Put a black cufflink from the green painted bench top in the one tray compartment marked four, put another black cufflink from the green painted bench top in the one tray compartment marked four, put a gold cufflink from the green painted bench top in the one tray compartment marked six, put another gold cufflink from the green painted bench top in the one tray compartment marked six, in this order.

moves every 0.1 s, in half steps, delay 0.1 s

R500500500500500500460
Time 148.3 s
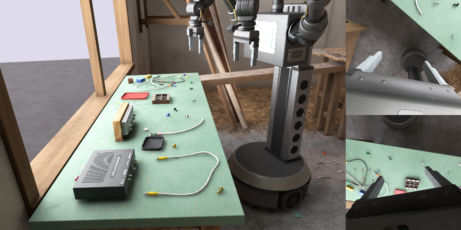C523 R531556619500600500536500407110e564463675 L573554526500600500464500593110e633482512

R499506504500510500460
R497518508500524500460
R495530513500542500460
R495538515500554500460
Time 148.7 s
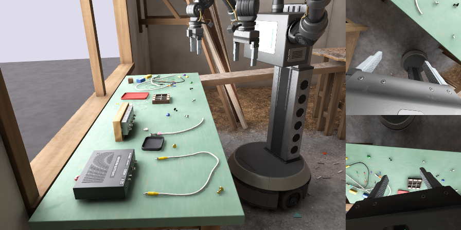C523 R531559620500600500526500403077e563464675 L573554526500600500464500593110e633482512

R494542517500564500460
R494542517500568500468e452536521
R494542517500572500500e441548528
R493542519500572500500e442552526
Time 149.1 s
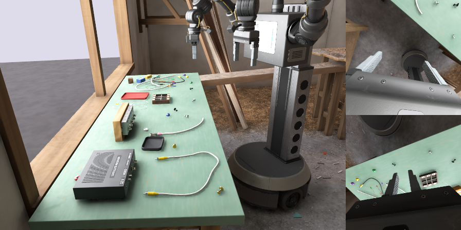C523 R530567623500600500481500402024e556469678 L573554526500600500464500593110e633482512

R493542519500572500500
R494542517500572500500
R494542517500572500500
R494542517500572500500
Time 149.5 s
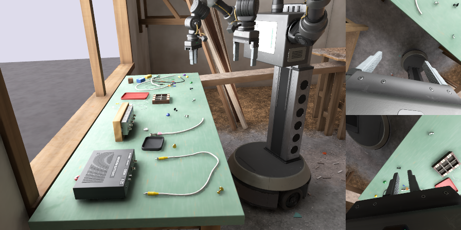C523 R528575627500600500436500423024e546479683 L573554526500600500464500593110e633482512

R494542517500572500500
R494542517500572500500
R494542517500570500500
R493542519500572500500
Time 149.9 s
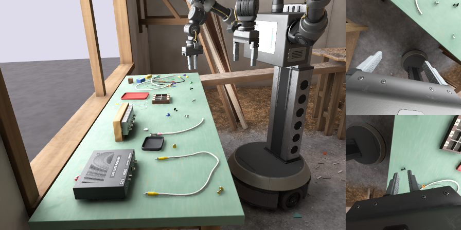C523 R527584630501600500407500464024e540486686 L573554526500600500464500593110e633482512

R494542517500572500500
R494542517502572501500e482532509
R494542517502572501500
R494540517499570502500
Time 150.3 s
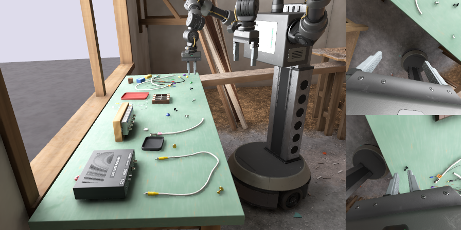C523 R525593634500600500401500513024e535494688 L573555526500600500464500593110e633482512

R494542517499570502500
R494542517500564500500
R495538515500556500500
R495532513500548500500
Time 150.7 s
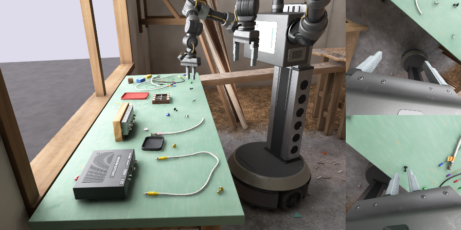C523 R524601637500600500417500556024e531502691 L573554526500600500464500593110e633482512

R497522509500536500500
R497516508500528500500
R499508504500516500500
hold
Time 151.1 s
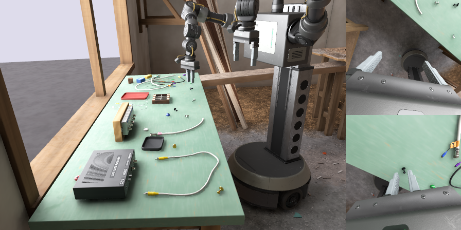C523 R524605639500600500433500575024e529507693 L573554526500600500464500593110e633482512

R500500500
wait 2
R500502500
R500520500
R501538498
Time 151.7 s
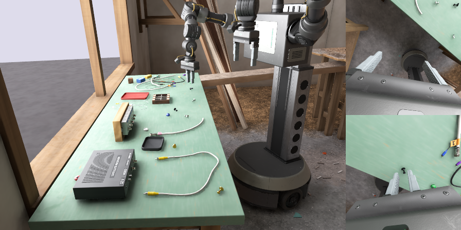C523 R523606639500600500434500575024e529507693 L573554526500600500464500593110e633482512

R500546500e495524490
R500542500
R500528500
R502516501
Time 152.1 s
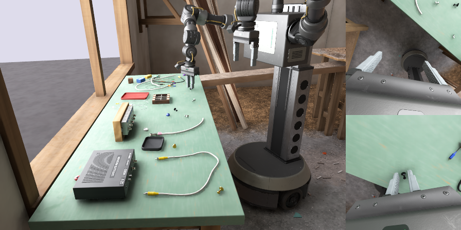C523 R523614639500600500434500575024e528512691 L573555526500600500464500593110e633482512

R500506500
hold
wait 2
R500498500500500500476
hold
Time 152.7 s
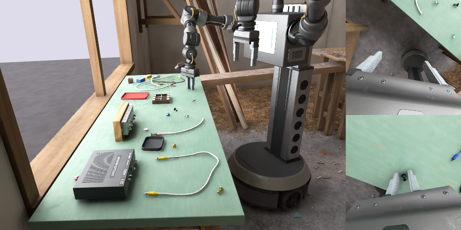C523 R523616639500600500434500575024e528514691 L573555526500600500464500593110e633482512

hold
hold
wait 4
R502478501
R502452501
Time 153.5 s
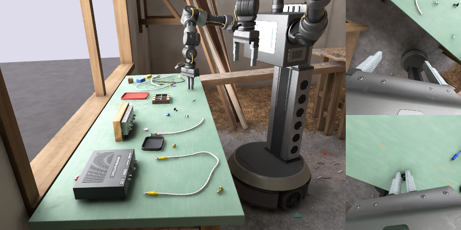C523 R523616639500600500434500575013e528514691 L573554526500600500464500593110e633482512

R500422500
R499408502
R500398500
R502404501
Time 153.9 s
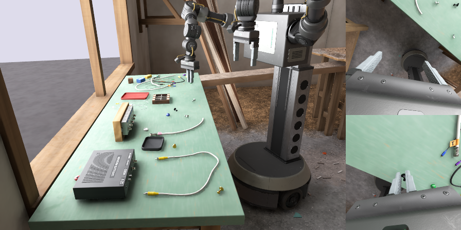C523 R523602639500600500434500575013e530505694 L573554526500600500464500593110e633482512

R500418500
R500438500
R500466500
hold
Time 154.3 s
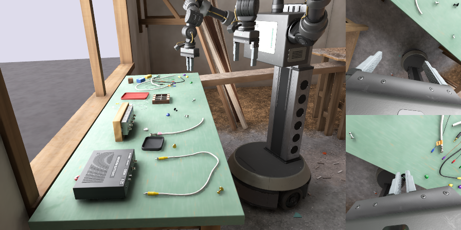C523 R524586639500600500434500575013e534494696 L573554526500600500464500593110e633482512

hold
hold
B502500500
B509500500
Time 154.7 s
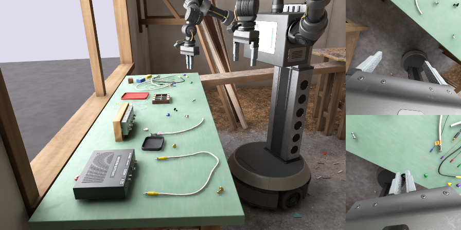C523 R524584639500600500434500575013e534493696 L573555526500600500464500593110e633482512

B520500500
B531500500
B540500500
B549500500
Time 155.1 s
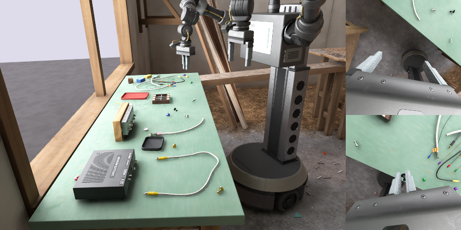C523 R515584635500600500434500575013e527493693 L565554523500600500464500593110e626482509

B557500500
B562500500
B566500500
B571500499
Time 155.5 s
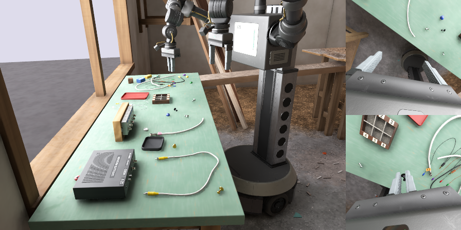C523 R493584627500600500434500575013e506493685 L543554514500600500464500593110e605482502

B572500499
B571500500
B569500500
B566500500
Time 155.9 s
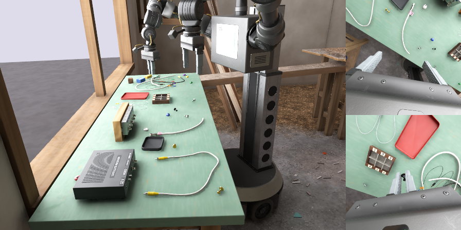C523 R465584616500600500434500575013e479493675 L515555504500600500464500593110e578482491

B560500500
B552500500
B545500500
R504496501499500502500 B535500500
